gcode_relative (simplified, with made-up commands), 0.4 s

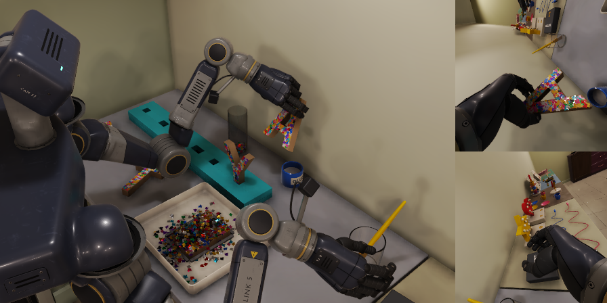R 531 -325 218, 88 5 -47, 4 -100 -4, 32, tips 15 23 124, 21 71 125, 4 70 125, -12 71 122, -28 73 109. L 639 144 250, 73 0 -68, -9 99 -10, 40, tips 14 -16 124, 23 -73 126, 6 -68 126, -10 -43 56, -22 -42 51. Base. Camera 39 -780 926, 33 73 -59, 91 -42 -2

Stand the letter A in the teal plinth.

T1 G91 G1 X1.2 Y-1.9 Z-1.2 A0.1 B0.0 C0.0 S32.6
T2 G91 G1 X1.2 Y-1.8 Z-0.5 A0.0 B0.0 C0.0 S25.0
M100 (base) -15.9 13.9 1.3
